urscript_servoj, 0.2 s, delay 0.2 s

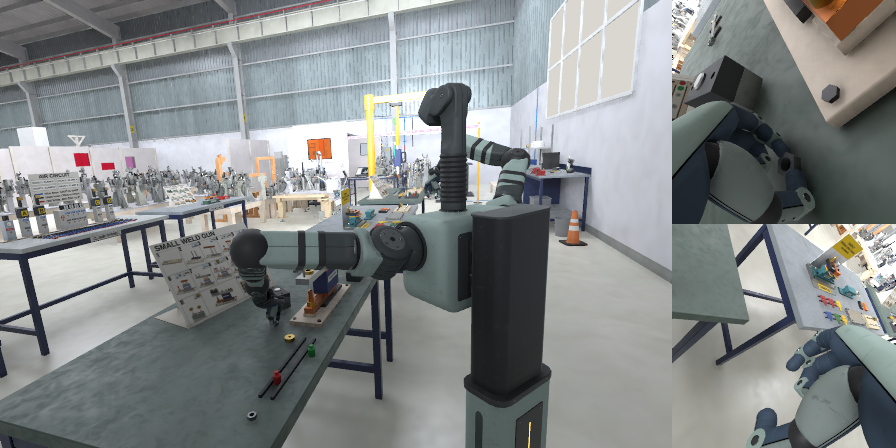R joints 158 53 44 87 75 -13 -52, 509 -408 314, 0 0 -100, 98 -20 0, 26, tips 13 13 91, 13 66 91, 5 37 62, -8 34 55. L joints 132 74 23 106 24 -9 -97, 463 351 -2, 1 0 -100, -80 61 -1, 7, tips 14 -24 90, 15 -51 92, 5 -37 62, -9 -33 55. Torso joints 720. Base. Camera -544 706 518, 84 -50 -19, -52 -85 -6
servoj([2.7647, 0.9322, 0.7691, 1.5249, 1.3043, -0.2267, -0.9116]) # right
rq_move(173) # right
set_thumb([0.013, 0.013, 0.091]) # right
set_index([0.013, 0.066, 0.091]) # right
set_middle([0.005, 0.037, 0.062]) # right
set_ring([-0.008, 0.034, 0.055]) # right
servoj([2.2970, 1.2870, 0.3986, 1.8500, 0.4160, -0.1533, -1.6887]) # left
rq_move(232) # left
set_thumb([0.014, -0.024, 0.090]) # left
set_index([0.015, -0.051, 0.092]) # left
set_middle([0.005, -0.037, 0.062]) # left
set_ring([-0.009, -0.033, 0.055]) # left
set_torso([0.720])
set_base([0.000, 0.000, 0.0000])

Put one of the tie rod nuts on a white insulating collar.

set_thumb([0.013, 0.012, 0.091]) # right
set_ring([-0.008, 0.034, 0.056]) # right
rq_move(255) # left
set_thumb([0.015, -0.029, 0.088]) # left
set_index([0.015, -0.047, 0.089]) # left
set_middle([0.005, -0.037, 0.059]) # left
set_ring([-0.009, -0.033, 0.052]) # left
set_base([0.000, 0.000, -0.0003])
